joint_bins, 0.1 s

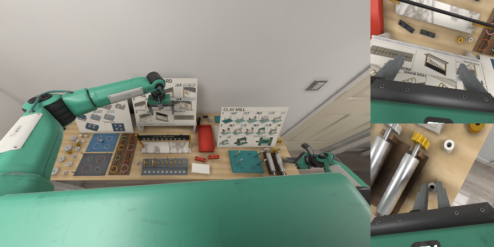R joints -20 55 6 63 -87 52 -76, 362 -707 20, 36 21 -91, 52 -85 0, 17. L joints 75 28 -88 91 -103 86 -116, 606 96 283, 0 0 -100, 0 100 0, 110. Torso joints 906. Base. Camera 127 -7 837, 58 -4 -82, -6 -100 0

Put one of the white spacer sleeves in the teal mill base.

119 133 133 138 130 128 135 0 128 128 128 128 128 128 128 255 128 128 128 128
